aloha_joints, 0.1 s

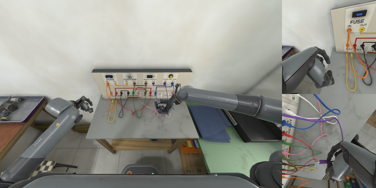R joints 53 75 -72 120 106 -45 147, 483 -94 168, 13 95 -30, -26 -25 -93, 0, tips 17 37 107, 24 53 109, 6 44 68, -13 42 60. L joints -18 49 -4 131 26 -68 73, 471 328 167, 12 -37 -92, -82 -56 12, 11, tips 17 -27 108, 26 -66 109, 6 -44 75, -13 -40 66. Torso joints 746. Base. Head 0 49. Camera 128 0 699, 66 0 -75, 0 -100 0
[-0.307, 0.852, -0.071, 2.288, 0.458, -1.185, 1.266, 0.11, 0.017, -0.027, 0.108, 0.026, -0.066, 0.109, 0.006, -0.044, 0.075, -0.013, -0.040, 0.066, 0.916, 1.304, -1.260, 2.091, 1.843, -0.791, 2.573, 0.00, 0.017, 0.037, 0.107, 0.024, 0.053, 0.109, 0.006, 0.044, 0.068, -0.013, 0.042, 0.060, 0.746, 0.000, 0.000, 0.000, 0.002, 0.850]

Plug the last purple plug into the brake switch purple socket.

[-0.308, 0.852, -0.070, 2.288, 0.459, -1.185, 1.266, 0.12, 0.017, -0.027, 0.108, 0.025, -0.066, 0.109, 0.006, -0.044, 0.075, -0.014, -0.041, 0.066, 0.906, 1.279, -1.224, 2.002, 1.995, -0.674, 2.629, 0.00, 0.018, 0.042, 0.105, 0.024, 0.050, 0.106, 0.006, 0.044, 0.067, -0.013, 0.041, 0.059, 0.746, 0.000, 0.000, 0.000, 0.004, 0.851]
